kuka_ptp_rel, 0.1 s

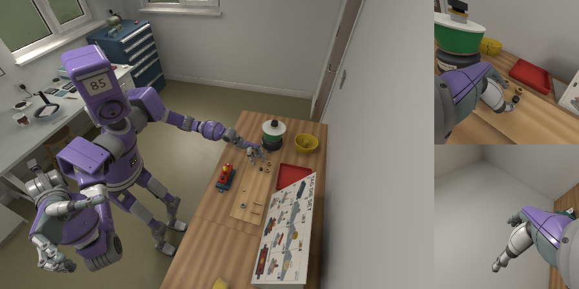R joints 82 43 23 131 22 -99 98, 410 -428 628, 97 20 16, 19 -98 8, 96, tips 15 -12 123, 21 106 124, 4 106 125, -13 107 122. L joints 36 38 -13 88 33 -35 73, 616 302 35, 51 -58 -63, -75 -66 0, 24, tips 15 -20 124, 15 -74 126, 6 -43 74, -10 -40 66. Torso joints 468. Base. Camera 728 -493 1009, -28 63 -72, 94 34 -7

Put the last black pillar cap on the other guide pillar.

L: PTP_REL {A1 -0.06, A2 0.05, A3 0.05, A4 0.12, A5 0.01, A6 -0.05, A7 0.04}
